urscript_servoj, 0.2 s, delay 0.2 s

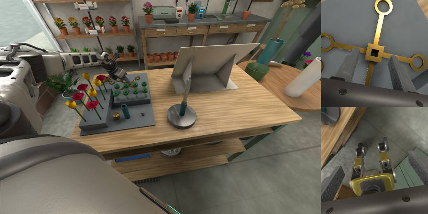R joints 144 30 -103 101 -42 97 -112, 327 -96 422, 0 0 -100, 0 -100 0, 110. L joints 75 69 -96 61 -76 44 -18, 532 543 50, 46 -4 -89, -9 -100 0, 50. Torso joints 473. Base. Head 30 48. Camera 108 39 484, 58 33 -74, 50 -87 0
servoj([2.5188, 0.5276, -1.8041, 1.7635, -0.7306, 1.6934, -1.9497]) # right
rq_move(0) # right
servoj([1.3056, 1.2042, -1.6675, 1.0713, -1.3343, 0.7602, -0.3143]) # left
rq_move(138) # left
set_torso([0.473])
set_base([0.000, 0.000, 0.0000])
set_head([0.5229, 0.8379])

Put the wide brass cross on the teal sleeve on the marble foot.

servoj([1.2721, 1.1325, -1.6843, 0.9699, -1.2733, 0.7230, -0.3713]) # left
